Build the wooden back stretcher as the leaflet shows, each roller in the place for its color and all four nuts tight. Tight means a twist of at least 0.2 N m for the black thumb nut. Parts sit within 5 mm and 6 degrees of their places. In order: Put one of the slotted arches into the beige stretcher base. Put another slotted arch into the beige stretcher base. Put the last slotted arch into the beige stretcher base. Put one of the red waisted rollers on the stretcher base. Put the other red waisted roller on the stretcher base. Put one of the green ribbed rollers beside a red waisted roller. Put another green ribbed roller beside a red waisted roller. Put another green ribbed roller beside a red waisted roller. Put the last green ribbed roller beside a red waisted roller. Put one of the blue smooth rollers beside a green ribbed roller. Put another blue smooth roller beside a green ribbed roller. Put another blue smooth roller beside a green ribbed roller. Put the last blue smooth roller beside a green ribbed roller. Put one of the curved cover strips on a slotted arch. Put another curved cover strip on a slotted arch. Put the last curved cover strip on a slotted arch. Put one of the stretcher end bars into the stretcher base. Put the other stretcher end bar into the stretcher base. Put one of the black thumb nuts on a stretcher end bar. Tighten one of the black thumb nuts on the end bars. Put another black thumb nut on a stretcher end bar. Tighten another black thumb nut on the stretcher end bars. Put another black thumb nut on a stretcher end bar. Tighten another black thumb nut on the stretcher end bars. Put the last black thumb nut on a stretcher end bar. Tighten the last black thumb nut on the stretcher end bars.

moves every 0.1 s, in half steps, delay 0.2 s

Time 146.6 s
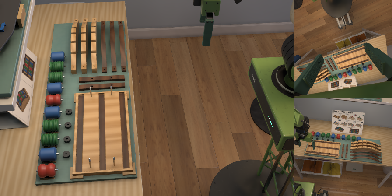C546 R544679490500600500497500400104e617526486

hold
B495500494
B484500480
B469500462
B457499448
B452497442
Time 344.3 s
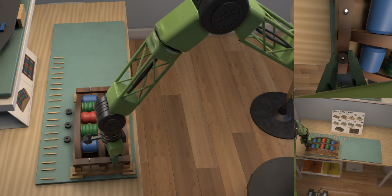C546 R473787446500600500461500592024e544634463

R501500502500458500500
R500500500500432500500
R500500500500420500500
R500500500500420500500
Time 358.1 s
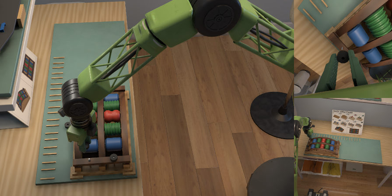C546 R451773446500600501522499598026e540640464

R502532496500472500500
R502516499
hold
hold
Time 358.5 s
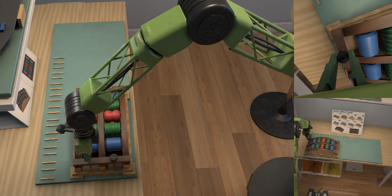C546 R451781444501600500498500600026e538643463

hold
R500506500
R500514500
R498518501
R500514503
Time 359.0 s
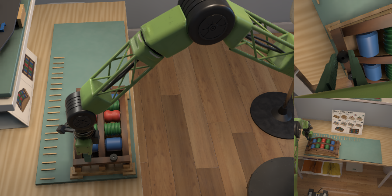C546 R451782445501600500499500600026e537644463

R500514500
R500520500500506500500
R500520500500534500500
R500520500500564500500
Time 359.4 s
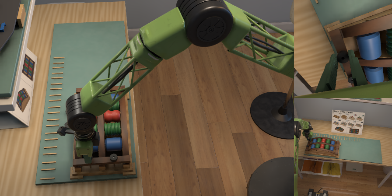C546 R451784445500600500499500600026e536645463

R500520500502578499500
R500520500502582499500
R498518501501582502500
R500504503501582502500
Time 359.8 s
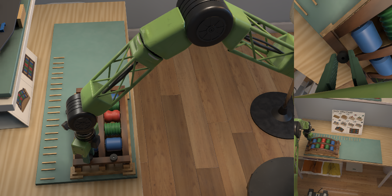C546 R452784445501600500538500592026e536645463

R498502501500582500500
R498502501500582500500
R498502501501580502500
R498502501501580502500
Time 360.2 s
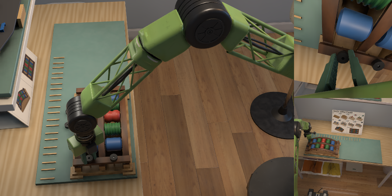C546 R452786445500600500589500546026e536646463

R498502501500582500500
R498502501500582500500
R497502502501580502500
R497502502501580502500
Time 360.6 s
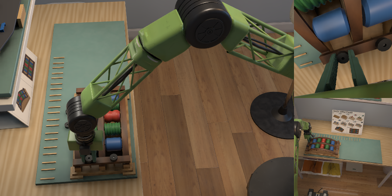C546 R452786445500600500600500493026e536646463

R498502501500582500500
R498502501500582500500
R497502502503580500500
R497502502503580500500
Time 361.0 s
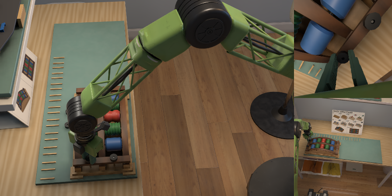C546 R452786444500600500577500436026e536646463

R497502502501582502500
R497502502501582502500
R497502502501580502500
R497502502501580502500
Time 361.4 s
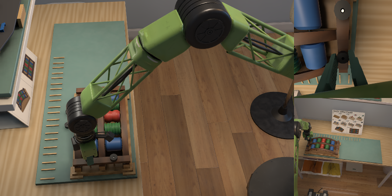C546 R452786444501600500526500403026e536646463

R498502504501582502500
R498502504501582502500
R498502504503580500500
R498502504503580500500
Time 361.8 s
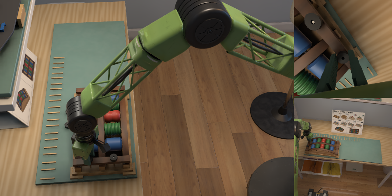C546 R452786444500600500457500410026e536646463

R498502504503582500500
R498502504503582500500
R498502504503580500500
R498502504500580500500
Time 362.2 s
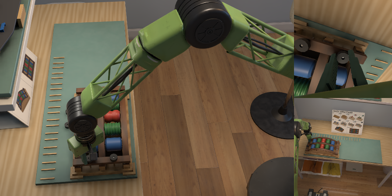C546 R452786444500600500417500444026e536646463

R498502504500582500500
R498502504502582499500
R498502504503582500500
R498502504503580500500
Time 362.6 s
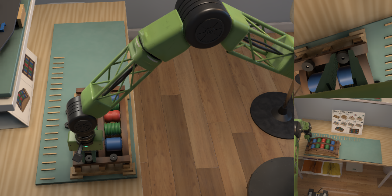C546 R452786444500600500401500511026e536646463

R500502503500580500500
R500502503500582500500
R500502503501582502500
R500502503501576502500
